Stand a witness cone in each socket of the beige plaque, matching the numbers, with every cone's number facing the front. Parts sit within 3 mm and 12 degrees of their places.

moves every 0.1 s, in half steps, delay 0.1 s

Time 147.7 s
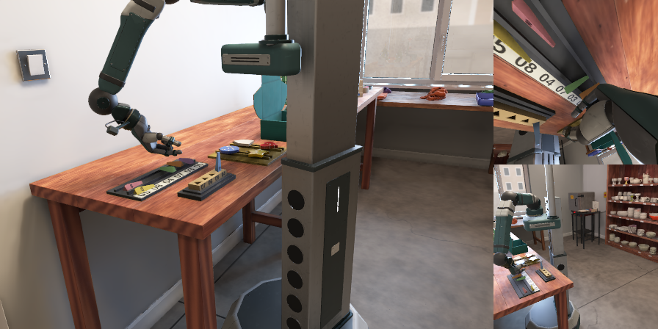C519 R445572510595525483491577563011t515528624i515566625m506544574e447462520

R485512510558556516500
R485512508560556516500
R485512506560554518500
R485512506560554518500
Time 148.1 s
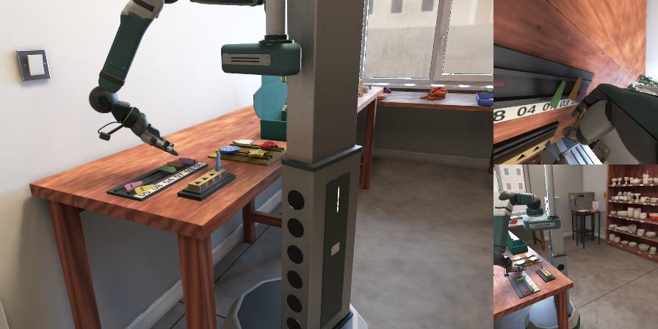C519 R441575512579548462515545588011t515528624i515566625m506544574e447461523

R485512506560552518500
R485512506560552518500
R486512505556546516500
R488510503548540513500
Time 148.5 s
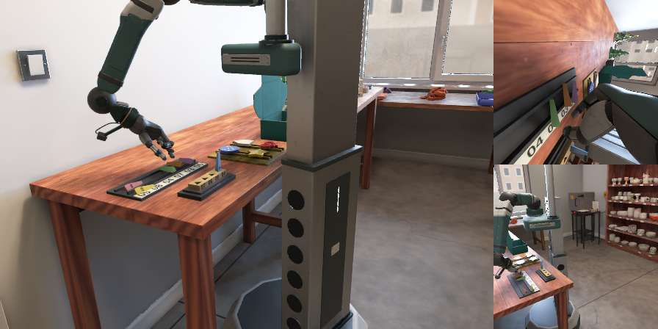C519 R437579513556574462546510588011t515528624i515566625m506544574e447463522

R492508503533528511500
R496506500523518508500
R498502500
hold
